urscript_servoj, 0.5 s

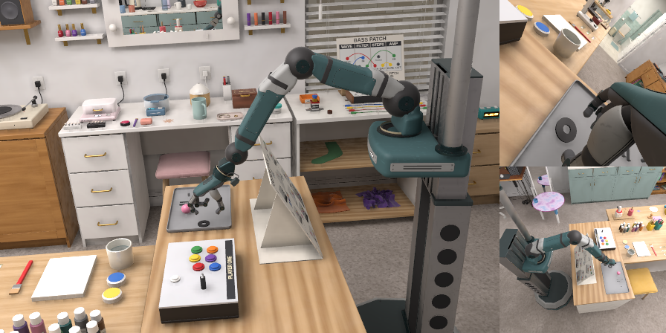R joints -7 61 88 -6 0, 696 91 45, 0 0 -100, 99 12 0, 37, tips 16 10 117, 16 82 116, 7 43 74. Torso joints 726. Base. Camera 365 1611 899, 11 -91 -41, -99 -9 -5
servoj([-0.1192, 1.0716, 1.5346, -0.1088, 0.0011])
rq_move(155)
set_thumb([0.016, 0.010, 0.117])
set_index([0.016, 0.082, 0.116])
set_middle([0.007, 0.043, 0.074])
set_torso([0.726])
set_base([0.000, 0.000, 0.0000])

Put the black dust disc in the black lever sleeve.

servoj([-0.1197, 1.0790, 1.5251, -0.1058, 0.0011])
rq_move(169)
set_thumb([0.015, 0.014, 0.109])
set_index([0.015, 0.081, 0.111])
set_middle([0.007, 0.044, 0.074])
